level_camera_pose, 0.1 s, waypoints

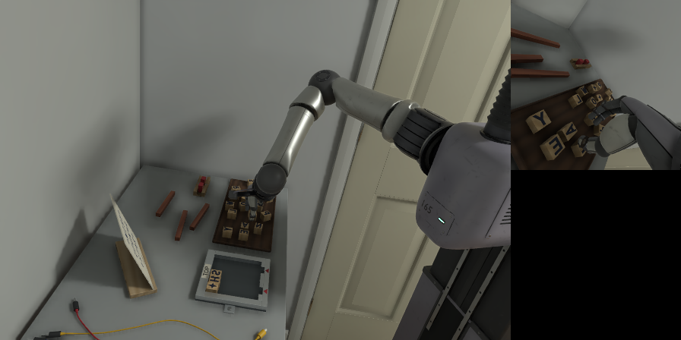R 76 628 907, 0 100 5, -12 -5 99, 29, tips 13 19 105, 20 61 106, 6 60 105, -8 34 55. Base. Camera 1495, 7 48 88, 99 -14 0
R519657477500600505488495599029t500500500i500500500m500500500r500500500 B500500500

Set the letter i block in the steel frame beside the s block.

R523658488501600505516495599029
